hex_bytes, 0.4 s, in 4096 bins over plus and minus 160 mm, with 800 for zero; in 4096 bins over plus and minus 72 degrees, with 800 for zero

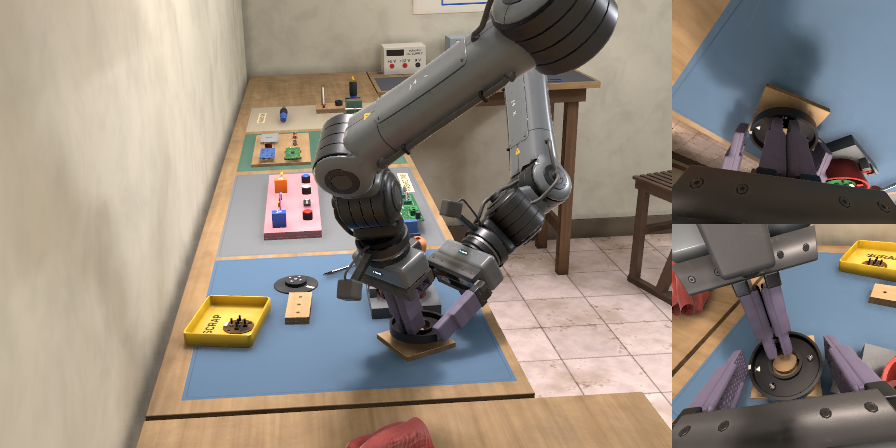R 98 507 1036, -71 50 -49, -57 0 82, 89. L 83 506 1018, 26 94 23, -67 0 74, 6. Base. Camera 544, -1 33 94, 100 4 0

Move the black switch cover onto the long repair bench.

80D8008298178007F00EB800800800800800800EA2800800800
